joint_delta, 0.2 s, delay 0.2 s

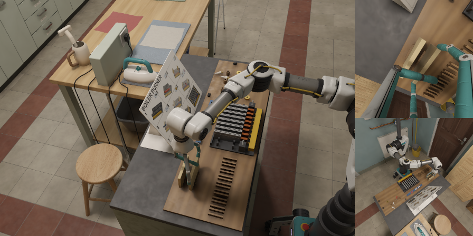R joints 101 11 -93 73 97 -90 -111, 682 24 84, 0 0 -100, -99 12 0, 121, tips 0 53 154, 64 35 202, -65 36 201. Torso joints 302. Base. Camera 486 730 1202, 19 -64 -74, -98 -20 -7

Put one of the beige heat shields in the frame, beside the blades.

R547503523490534454500485t500500500i492499501m507498501 B500500500
